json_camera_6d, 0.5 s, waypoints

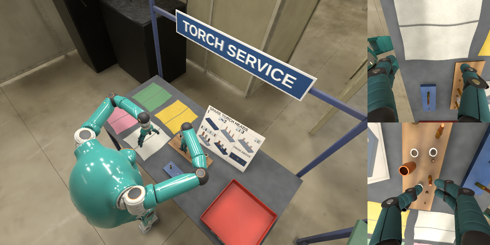R 18 168 1370, 0 58 82, -50 71 -50, 24, tips 0 -22 145, 12 19 147, -12 19 147. L -237 111 1367, 0 59 81, 77 -52 38, 126, tips 0 75 145, 12 -74 147, -12 -74 147. Base. Camera 2166, 0 -58 -82
{"right": {"position": [0.018, 0.168, 1.370], "rotation": [0.867, 0.406, -0.288, -0.498, 0.708, -0.502], "gripper": 0.024, "thumb": [0.000, -0.022, 0.145], "index": [0.012, 0.019, 0.147], "middle": [-0.012, 0.019, 0.147]}, "left": {"position": [-0.237, 0.111, 1.367], "rotation": [-0.643, -0.619, 0.451, 0.766, -0.516, 0.384], "gripper": 0.126, "thumb": [0.000, 0.075, 0.145], "index": [0.012, -0.074, 0.147], "middle": [-0.012, -0.074, 0.147]}, "base": [0.000, 0.000, 0.000]}

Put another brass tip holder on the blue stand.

{"right": {"position": [0.020, 0.201, 1.418], "rotation": [0.847, 0.433, -0.308, -0.531, 0.691, -0.491], "gripper": 0.020, "thumb": [0.000, -0.019, 0.146], "index": [0.012, 0.018, 0.147], "middle": [-0.012, 0.018, 0.147]}, "left": {"position": [-0.237, 0.111, 1.366], "rotation": [-0.643, -0.619, 0.451, 0.766, -0.516, 0.383], "gripper": 0.126, "thumb": [0.000, 0.075, 0.145], "index": [0.012, -0.074, 0.147], "middle": [-0.012, -0.074, 0.147]}, "base": [0.000, 0.000, 0.000]}
